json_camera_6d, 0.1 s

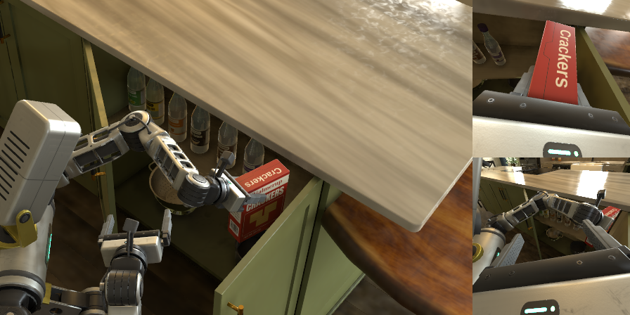R -202 128 1432, 1 -52 85, 99 -10 -7, 110. L 42 81 1714, 67 3 75, 59 59 -55, 53. Camera 2117, 6 -72 -69
{"right": {"position": [-0.202, 0.128, 1.432], "rotation": [-0.124, -0.847, -0.518, 0.992, -0.100, -0.074], "gripper": 0.110}, "left": {"position": [0.042, 0.081, 1.714], "rotation": [0.458, -0.806, -0.375, 0.589, 0.591, -0.551], "gripper": 0.053}}

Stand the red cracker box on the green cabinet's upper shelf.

{"right": {"position": [-0.204, 0.134, 1.437], "rotation": [-0.125, -0.846, -0.518, 0.992, -0.101, -0.075], "gripper": 0.110}, "left": {"position": [0.041, 0.085, 1.719], "rotation": [0.452, -0.807, -0.380, 0.590, 0.590, -0.552], "gripper": 0.047}}
